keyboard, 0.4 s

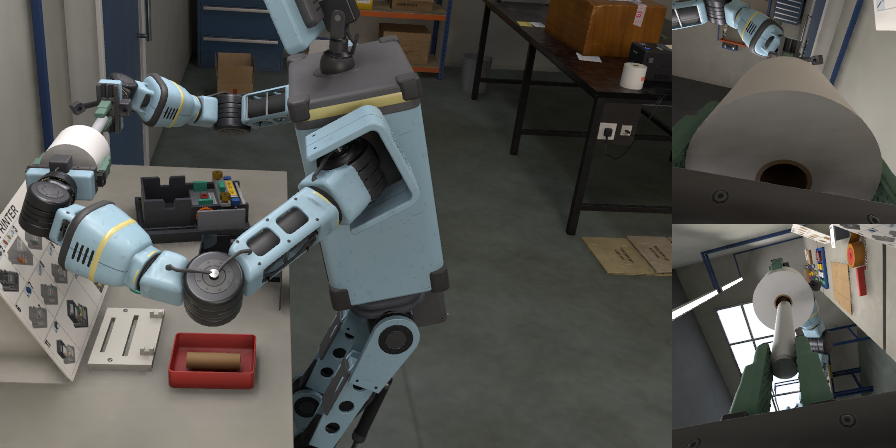R -458 587 1630, 5 0 -100, -1 100 0, 20. L -444 586 1398, -5 0 100, -100 0 -5, 103. Base. Camera 959, 3 44 90, 100 -7 0

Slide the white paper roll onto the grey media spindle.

R> x20 L> d1 w17 q1 x10
